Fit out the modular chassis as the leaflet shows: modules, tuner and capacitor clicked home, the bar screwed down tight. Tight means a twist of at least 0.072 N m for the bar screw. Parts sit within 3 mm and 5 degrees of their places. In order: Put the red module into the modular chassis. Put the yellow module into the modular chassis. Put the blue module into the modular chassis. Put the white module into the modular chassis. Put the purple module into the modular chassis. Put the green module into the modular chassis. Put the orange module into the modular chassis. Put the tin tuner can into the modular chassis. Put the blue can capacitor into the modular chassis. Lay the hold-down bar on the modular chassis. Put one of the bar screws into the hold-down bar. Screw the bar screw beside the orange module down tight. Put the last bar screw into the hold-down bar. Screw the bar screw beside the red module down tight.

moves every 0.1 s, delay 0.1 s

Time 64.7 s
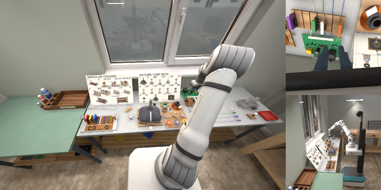C546 R617649403511599512402512488021e570543327

R535548508488513506500
R522543506494509503500
R509533503498505501500
R502518500
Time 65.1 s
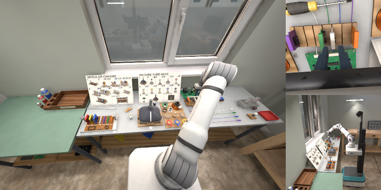C546 R627667406505600499400505501021e580560338

R500507500
hold
hold
hold
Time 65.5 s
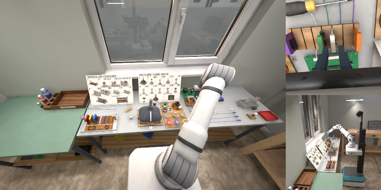C546 R627669406505600500400505501021e581561339

hold
R500509500
R501519500
R502523501
R502518501
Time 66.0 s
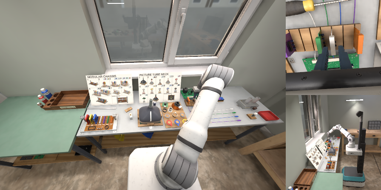C546 R627675406505600500400505501021e582565340

R501513500
R501510499
R501507499
hold
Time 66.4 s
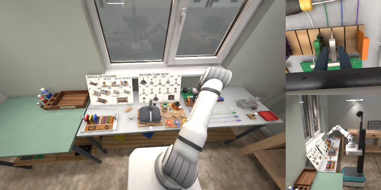C546 R628679406505600500400505501021e583567342

hold
hold
R500499500500499500500
R500499500500499500479
hold
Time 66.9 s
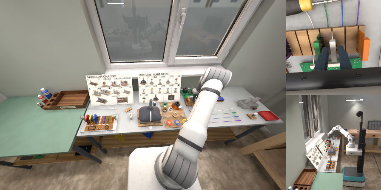C546 R628679406505600500400505500021e583567342

hold
hold
hold
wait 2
R500500500500500502500
